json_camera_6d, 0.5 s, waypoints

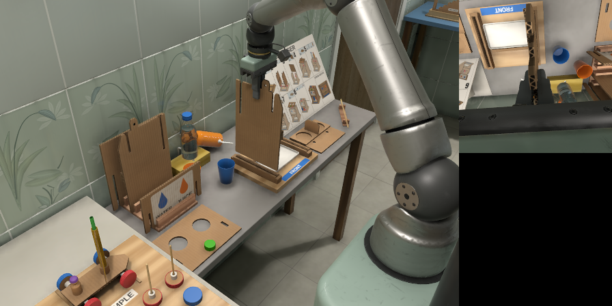R 83 -173 1244, 0 81 58, -65 44 -62, 5. Base. Camera 881, 0 -82 -58
{"arm": {"position": [0.083, -0.173, 1.244], "rotation": [0.763, 0.375, -0.526, -0.646, 0.444, -0.621], "gripper": 0.005}, "base": [0.000, 0.000, 0.000]}

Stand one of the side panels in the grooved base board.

{"arm": {"position": [0.081, -0.149, 1.261], "rotation": [0.763, 0.375, -0.527, -0.647, 0.443, -0.620], "gripper": 0.000}, "base": [0.000, 0.000, 0.000]}
